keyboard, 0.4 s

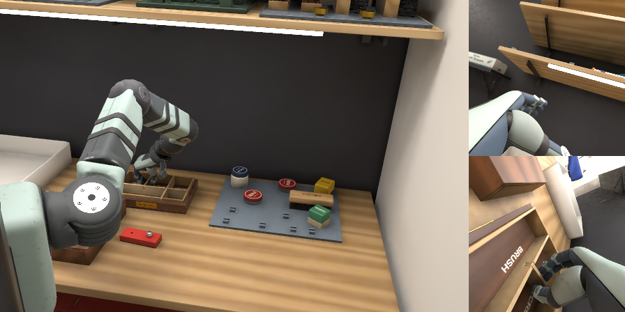R -239 664 1180, 5 95 30, -96 -4 27, 16, tips 13 25 104, 20 54 105, 5 53 105, -9 34 55. L -752 309 936, 81 14 57, 47 41 -78, 81, tips 13 10 103, 18 -89 104, 3 -89 105, -11 -90 102. Base. Camera 1496, 2 43 90, 100 -4 0

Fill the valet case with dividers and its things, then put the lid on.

R> r36
